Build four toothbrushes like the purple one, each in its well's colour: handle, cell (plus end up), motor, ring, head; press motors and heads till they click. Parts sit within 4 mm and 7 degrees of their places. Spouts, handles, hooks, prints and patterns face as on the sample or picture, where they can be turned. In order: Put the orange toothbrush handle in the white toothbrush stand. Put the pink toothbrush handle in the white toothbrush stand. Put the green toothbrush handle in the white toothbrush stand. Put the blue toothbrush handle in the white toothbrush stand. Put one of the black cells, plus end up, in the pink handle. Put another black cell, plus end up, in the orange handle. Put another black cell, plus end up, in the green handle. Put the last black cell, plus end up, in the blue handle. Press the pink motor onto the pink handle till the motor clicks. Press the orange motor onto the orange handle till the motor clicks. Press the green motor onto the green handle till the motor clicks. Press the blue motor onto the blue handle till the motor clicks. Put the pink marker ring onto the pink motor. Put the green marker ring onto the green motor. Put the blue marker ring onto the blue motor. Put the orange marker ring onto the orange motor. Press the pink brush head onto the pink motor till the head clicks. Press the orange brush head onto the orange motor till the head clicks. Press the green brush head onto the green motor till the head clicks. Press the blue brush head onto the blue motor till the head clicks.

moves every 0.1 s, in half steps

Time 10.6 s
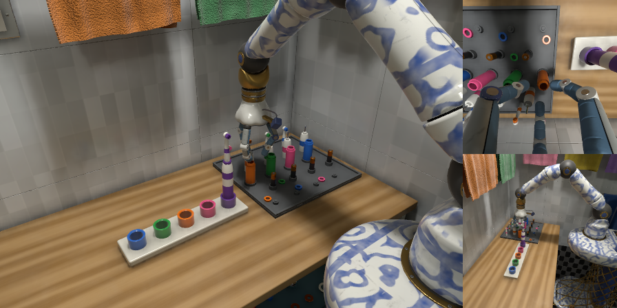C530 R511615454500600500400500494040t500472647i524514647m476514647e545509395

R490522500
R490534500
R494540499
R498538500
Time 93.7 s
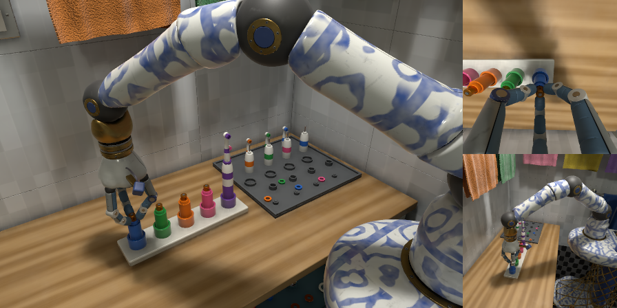C530 R446617393501600499400501492014t500485645i514508646m488507647e513521365

Rm499501500
Rm497501500
R500492500t500495501i504502501m494503500
R500476500m495503500
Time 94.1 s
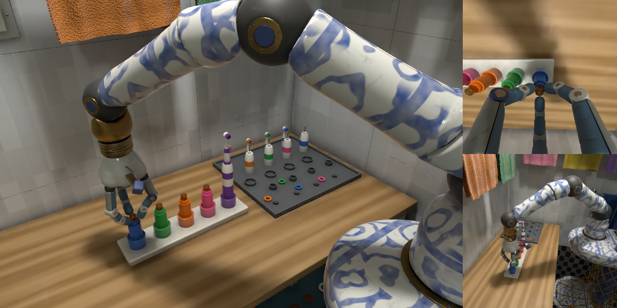C530 R445616393501600499400501492021t500482646i516509646m484509647e514521365

R497464505t500494500i505503500m495503500
R492458517t500492500i508505500m493504500
R492462539t500493500
R500472566
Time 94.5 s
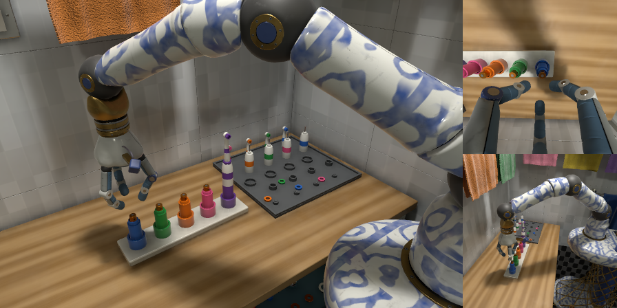C530 R444607399501600499400501492037t500473646i523513646m477513647e515520367

R518482585
R542490591
R561494585500502500500
R571496579
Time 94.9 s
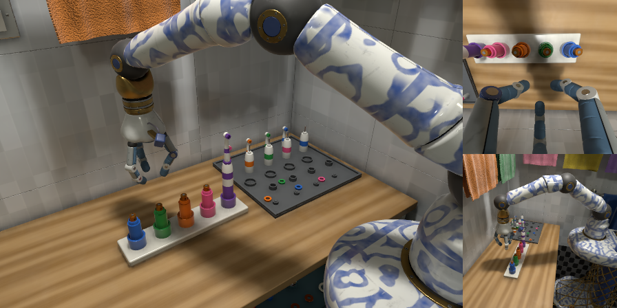C530 R454605418501600499400501493040t500472647i525514647m476514647e518520376

R578498575e533474527
R581498572
R584498568
R587496567
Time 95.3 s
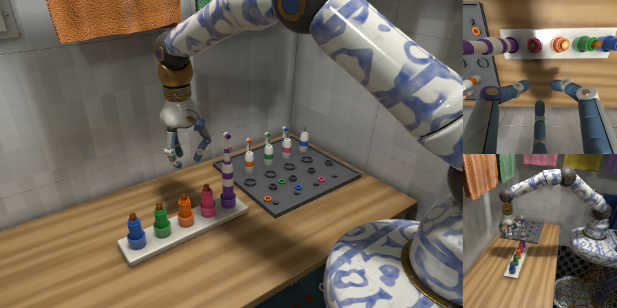C530 R472605434500600499400500492040t500472647i525514647m476514647e526515383

R587496565
R588498561
R588498561500502500500
R588498561
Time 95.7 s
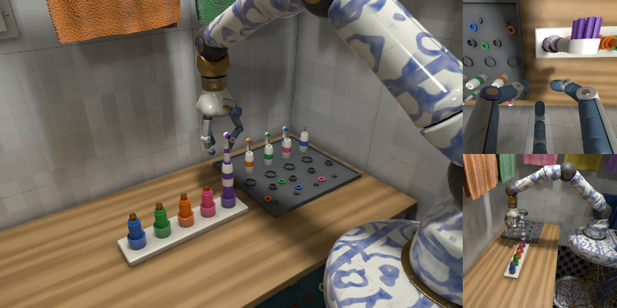C530 R491605448500600499400500493040t500472647i525514647m476514647e536511389

R590496561
R590498559
R588498561
R588498561
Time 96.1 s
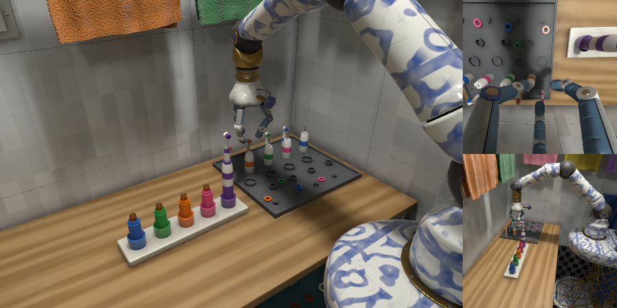C530 R510604462500600499400500493040t500472647i525514647m476514647e545509395

R588498561500502498500
R588498563e530514530
R582500568e529522534
R579504571e531532543
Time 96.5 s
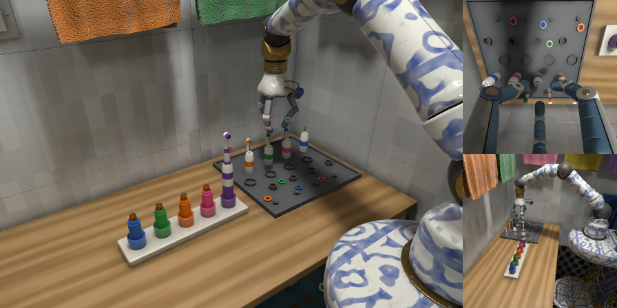C530 R529604476501600499400501494040t500472647i525514647m476514647e552513403

R569512573
R555524569
R536532554502500500500
R519534531
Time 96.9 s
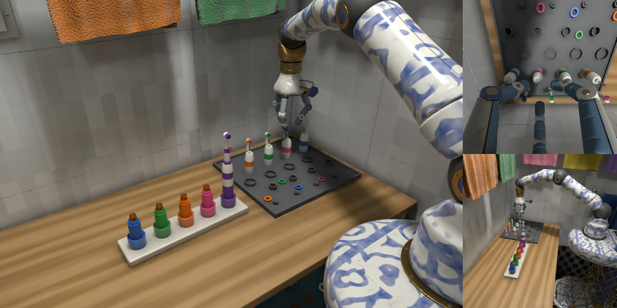C530 R540610489500600499400500494040t500472647i525514647m476514647e558524413

R505526512
R501512504
hold
hold
hold
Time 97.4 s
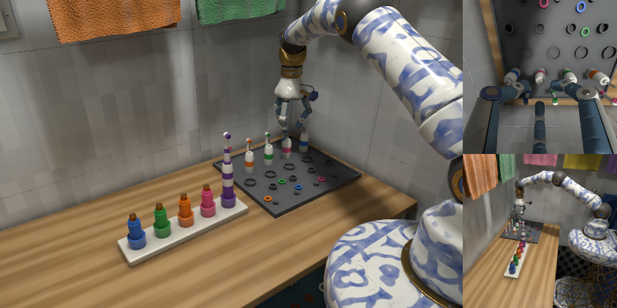C530 R540612490500600500400500494040t500472647i525514647m476514647e558527415

R500512500
R500526500
R500536500
R500540500
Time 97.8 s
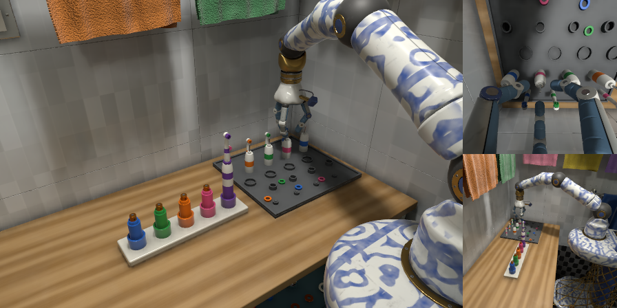C530 R540617490501600500400501494040t500472647i525514647m476514647e558529416

R500542500
R500544500
R500538500
R500530500
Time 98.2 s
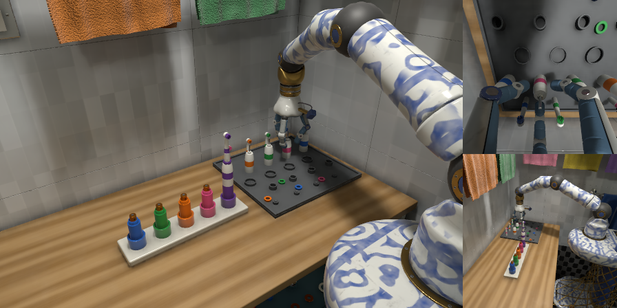C530 R540626490501600500400501494040t500472647i525514647m476514647e557533417

R500516500
hold
hold
Rt500503500i498499500m503499500
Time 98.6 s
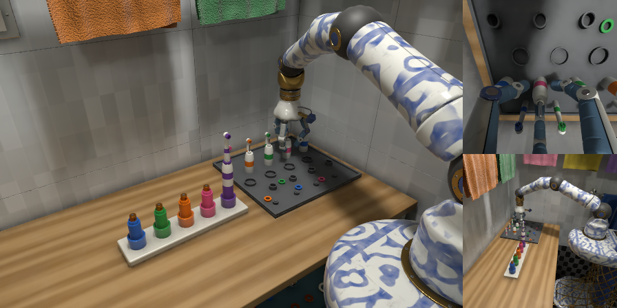C530 R540628491500600500400500494040t500472647i525514647m476514647e557534418

Rt500505500i496498500m504498500
Rm504498500
Rt500505500i496497500m504497500
Rt500505500i496497500m504497500
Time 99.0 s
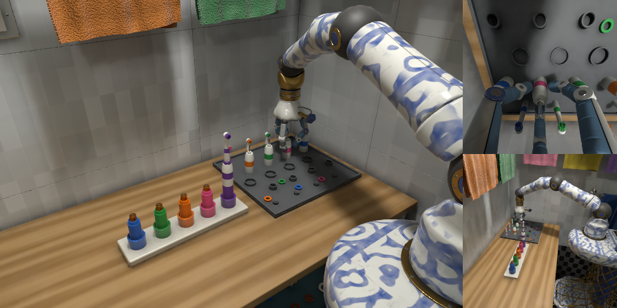C530 R540628491500600500400500494029t500478647i520512647m481511647e557534418

Rt500505500i496497500m504497500
Rt500505500i495498500m505498500
Rt500501500i495498500m501500500
Rt500506497i492496496m508495496
Rt500517491i478487486m523487486
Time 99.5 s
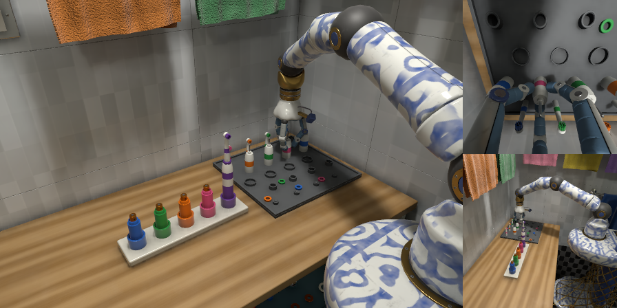C530 R540628491500600500400500494023t500482647i517510647m483510647e557534418

Rt500523487i473484481m529484480
Rt500521488i474485482
R500496500m527485481
R500484500
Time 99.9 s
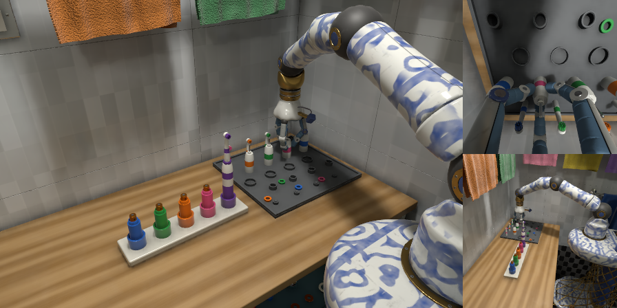C530 R540628491500600500400500494020t500483646i516509646m484509646e557534418

R499466496t500520489
R493452480
R487444462
R477448435t500521488i472485480m528483480
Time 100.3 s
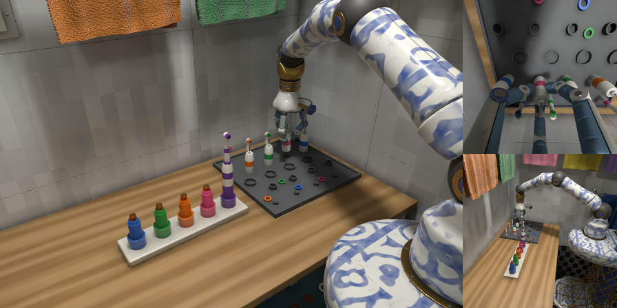C530 R538619486500600500400500494020t500483646i516509646m484509646e557525413

R470458412t500523487i471484479m530482478
R467470401t500525485i468482475m533481474
R465476399t500528482i465480471m535480470
R463480398e484442432
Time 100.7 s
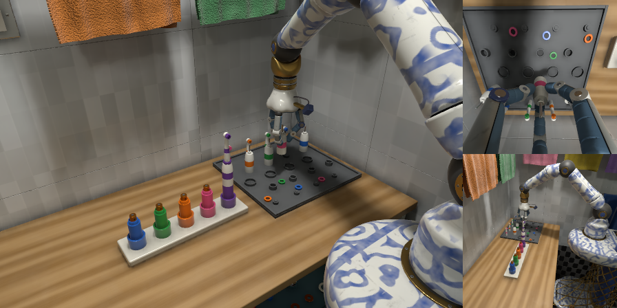C530 R531612466500600501400500494019t500484645i516509646m484509646e554508400

R463482398e486448433
R463482398i465481471e493452436
R463482398498498501500e497456437
R463482398
